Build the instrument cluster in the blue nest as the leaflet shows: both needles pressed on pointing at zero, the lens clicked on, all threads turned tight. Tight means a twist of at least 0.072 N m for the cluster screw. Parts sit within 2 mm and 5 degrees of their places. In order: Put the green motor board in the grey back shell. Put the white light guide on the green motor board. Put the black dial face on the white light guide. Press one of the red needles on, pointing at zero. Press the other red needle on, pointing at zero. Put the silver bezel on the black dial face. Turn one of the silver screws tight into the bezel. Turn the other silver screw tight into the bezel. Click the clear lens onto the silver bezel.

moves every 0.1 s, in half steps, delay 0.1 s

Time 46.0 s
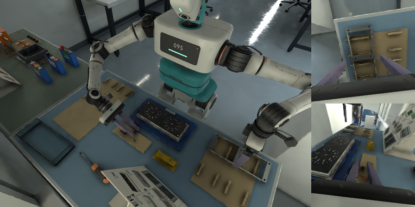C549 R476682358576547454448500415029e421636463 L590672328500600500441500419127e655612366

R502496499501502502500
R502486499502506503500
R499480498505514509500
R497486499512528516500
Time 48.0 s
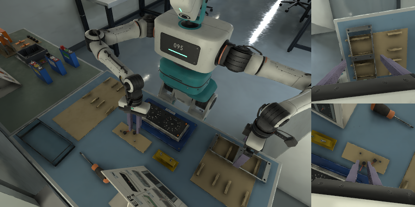C549 R474679360495599489411500546029e434603427 L590672328500600500441500419127e654612366

R503502501515530491500
R500500500509516495500
hold
R500500500500502500500
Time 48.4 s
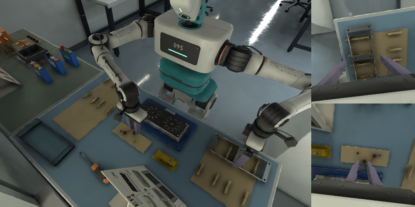C549 R474679360500600500422500563029e436604424 L590672328500600500441500419127e654612366

hold
hold
R496514500500502500500e498498504
R491526501499504498500 Le499492498
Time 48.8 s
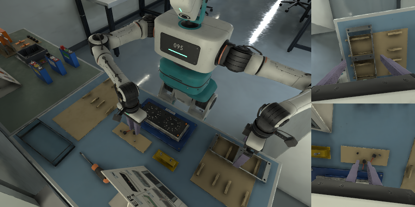C549 R474680360500600500423500564029e436604424 L590672328500600500441500419127e654613366

R493524500499504498500
R497520502
hold
R500504500
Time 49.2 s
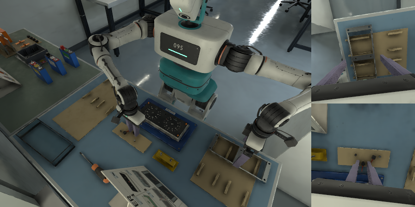C549 R473685360500600500424500565029e436606425 L590672328500600500441500419127e655612366

hold
R500500500500500500471
hold
hold
hold
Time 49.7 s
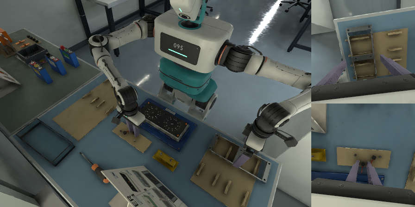C549 R473685360500600500424500565014e436606425 L590672328500600500441500419127e655612366

hold
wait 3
R500478500
R502456499
R507444500500502500500
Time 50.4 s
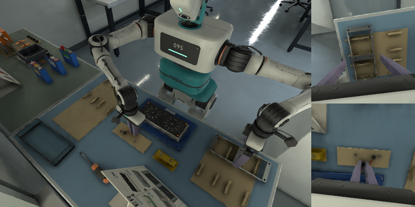C549 R473681360500600500424501565014e435603425 L590672328500600500441500419127e655612366

R516442504500506500500
R546456510501520502500
R576472515500532500500
R596488520500540500500
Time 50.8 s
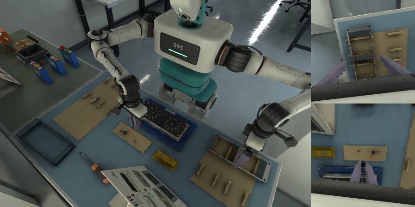C549 R478671361500600500430500571014e437599424 L590672328500600500441500419127e655612366

R607496523500546500500e544484464
R611500522502548499500e550484463
R608502521501548497500
R598502520499542498500
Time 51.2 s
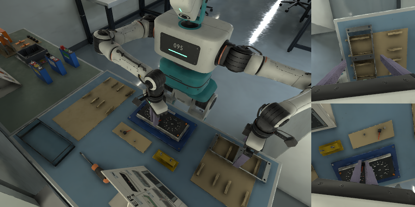C549 R504670366499600500461500592014e449595414 L590673328500600500441500419127e655612366

R581502519499536498500
R553510510499524498500
R528516504499512498500
R511512503
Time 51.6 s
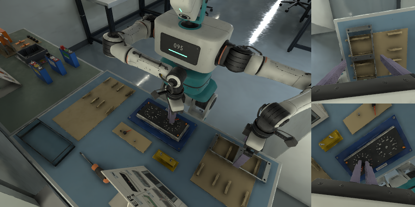C549 R519671369500600499483501599014e457596410 L590672328500600500441500419127e655612366

R503504501
hold
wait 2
R497504499
R497510499
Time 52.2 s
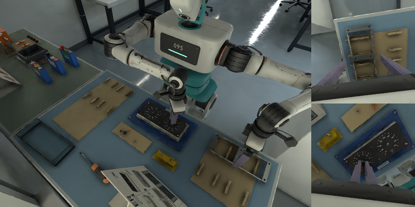C549 R520672369500600499484501599014e457596410 L590672328500600500441500419127e655612366

R497512499
R500510500
R500510500
R500512500
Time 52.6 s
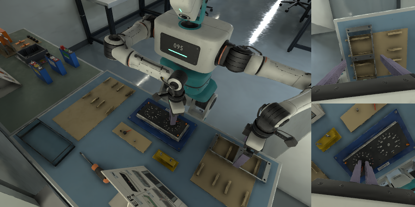C549 R519675369500600499484501599014e456597410 L590672328500600500441500419127e655612366

R500512500
R500510500
R500506500
hold
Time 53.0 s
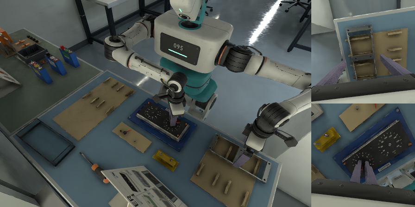C549 R520677369500600499484501599014e457599410 L590672328500600500441500419127e655612366

hold
R500508500
R500514500
R500518500503498501500
R500522500
R500522500500500500500
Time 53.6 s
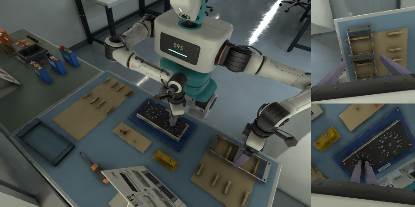C549 R520677369500600500484500599014e457599409 L590672328500600500441500419127e655612366

R500520500
R500510500
R500502500
R500500500
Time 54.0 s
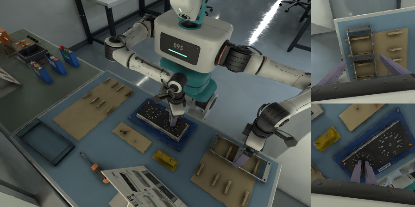C549 R520677369500600500484500599014e457599409 L590673328500600500441500419127e655612366

hold
hold
hold
R500500500500500500514
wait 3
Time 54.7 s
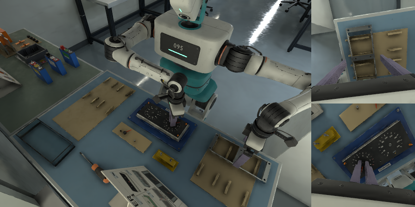C549 R520677369500600499484501599026e457599409 L590672328500600500441500419127e655612366

hold
hold
R497476499500498500500
R489454497500490500500e492474507
R463454492502462499500e475476517
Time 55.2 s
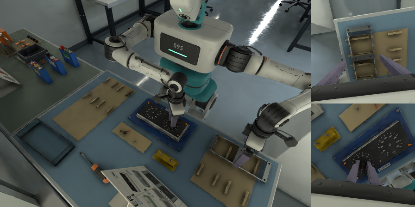C549 R519673369500600499482501598028e456596410 L590672328500600500441500419127e655611366

R435464485502434496500
R417478482502416496500
R409494480503406498500
R408500478503404498500
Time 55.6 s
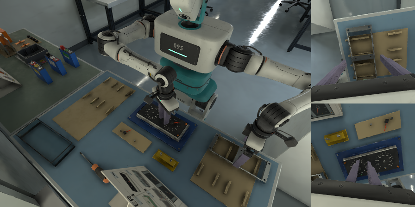C549 R507667366502600501442501581028e448596415 L590672328500600500441500419127e655612366

R406502479503404498500e469506523
R405502482504404500500
R404500480504404502500
R406504479503404501500
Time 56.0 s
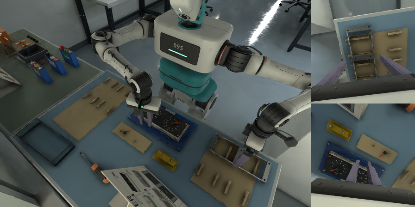C549 R486667362502600506402501521028e441599420 L590672328500600500441500419127e655612366

R409510480504406502500
R427534483502424503500
R451556488501448502500e497520499
R475554494501472502500
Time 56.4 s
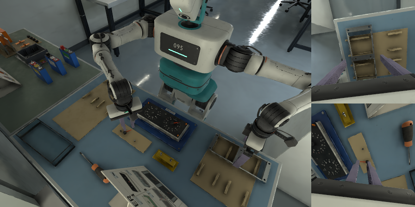C549 R465672358497600508412501452028e439604422 L590672328500600500441500419127e655612366

R492538498
R500520500
hold
hold
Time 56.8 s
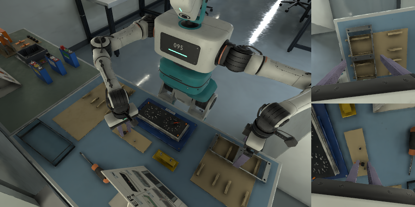C549 R463679357495600508416501445028e439606422 L590672328500600500441500419127e655611366

R500510500498502501500
R500520500
R500522500500502500500
R500520500
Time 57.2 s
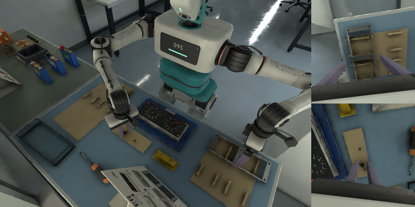C549 R463682357495600507416500446028e438607422 L590672328500600500441500419127e655611366

R500518500
R500514500
hold
hold
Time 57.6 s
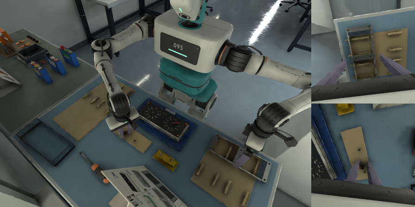C549 R463686357495600507416500446028e439609422 L590672328500600500441500419127e655611366

R502500499500500500472
hold
hold
hold
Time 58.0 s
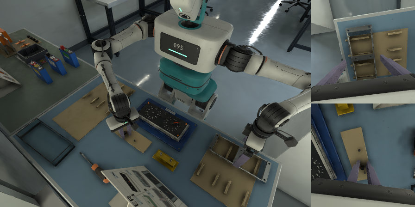C549 R463686357495600507416500446014e439609422 L590672328500600500441500419127e655611366

hold
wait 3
R501482502497500499500
R503464501492496495500
R509464499479488485500
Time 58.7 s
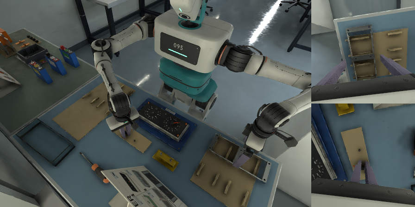C549 R463683357496600505416499446014e437608423 L590672328500600500441500419127e655611366

R515474502466482474500
R521482504458478465500
R524486502457474458500e439542601
R524492502458472457500e453550600
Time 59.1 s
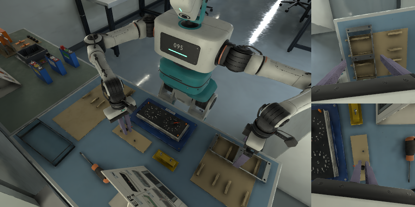C549 R467677358518596480425500434014e423613443 L590672328500600500441500419127e655611366

R524496505459474455500e469564593
R522502506462474453500e485574581
R516506504464474452500e500576563
R511512503469478456500
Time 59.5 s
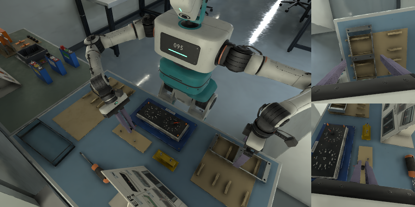C549 R472677359550578462438501421014e419624457 L590672328500600500441500419127e655611366

R507514503473482463500
R505512504481486472500
R504512502487490482500
R501512502495494491500
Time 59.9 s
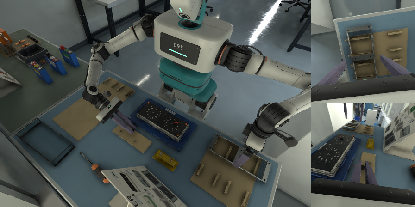C549 R473679359576550458451500413014e423640463 L590672328500600500441500419127e655611366

R500512500498498497500
R500508500
hold
hold
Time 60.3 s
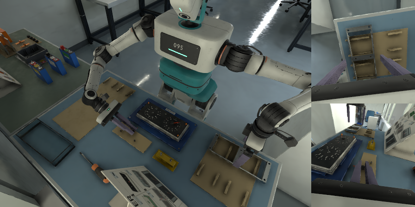C549 R473681359578546458452500412014e424642463 L590672328500600500441500419127e655611366

R500502500501500502515
hold
hold
hold
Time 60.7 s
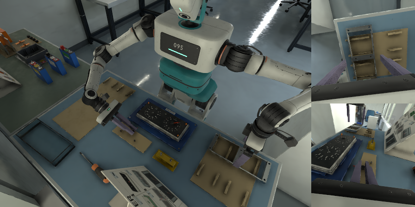C549 R474681359578547458452500412014e424641463 L590672328500600500441500419127e655611366

hold
hold
R500492500501504502500
R500482500502508503500
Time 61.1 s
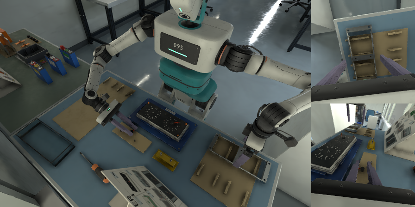C549 R473681359577548457451500413029e424641463 L590672328500600500441500419127e655611366

R499482498509520511500
R496490498515538521500
R496492500519548524500
R498494504521548520500e476432510
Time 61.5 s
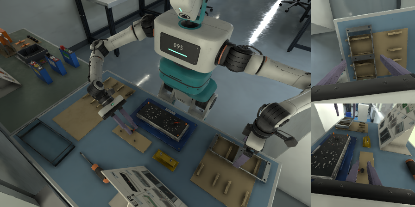C549 R473678359557562446431500428029e419632469 L590672328500600500441500419127e655611366

R498498504522544517500
R497500502526546517500e497472472
R496502500530552515500
R490502499532558514500e515494431
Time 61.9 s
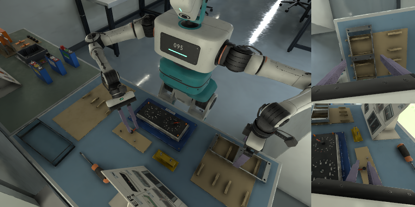C549 R473678360527578444410501457029e418624464 L590672328500600500441500419127e655611366

R491500501535560512500e522486412
R494500501537562508500
R493502504540562504500
R494504506539562500500
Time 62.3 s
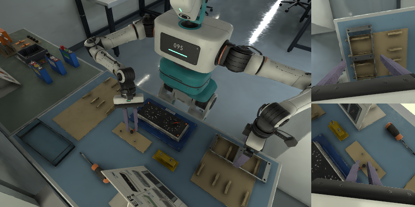C549 R471678360499593462400501503029e423620444 L590672328500600500441500419127e655612366

R495502503538560494500
R498504504536558490500e537480441
R498504504532554488500
R499502503525542487500
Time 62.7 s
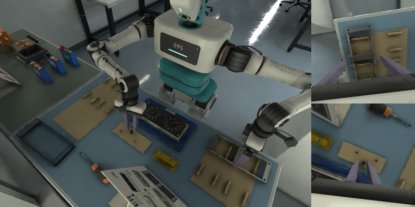C549 R470679361496599491411500546029e432617430 L590672328500600500441500419127e655612366

R501500502517530490500
R500500500509518495500
R500502500503506498500
R500502500
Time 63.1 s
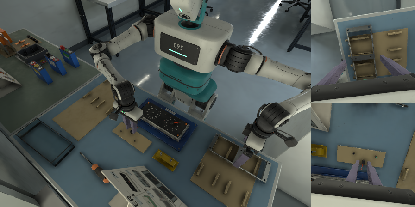C549 R470679361500600500420500559029e434617427 L590672328500600500441500419127e655612366

hold
hold
R498506501498508501500
R498514501498516501500
R498516501500514500500
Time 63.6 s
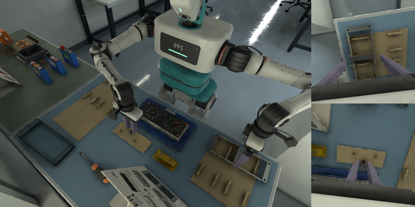C549 R470680361500600500421500561029e434618428 L590672328500600500441500419127e655612366

R497516499500510500500
R497516499500508500500
R498514501e500502500
R500508500e498496501
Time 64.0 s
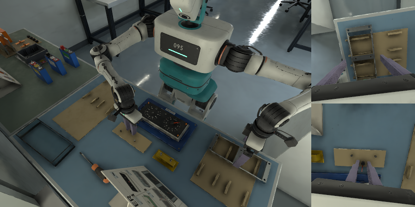C549 R469683362500600500427500568029e434620428 L590672328500600500441500419127e655612366

R500502500
hold
R500500500500500500471
hold
hold
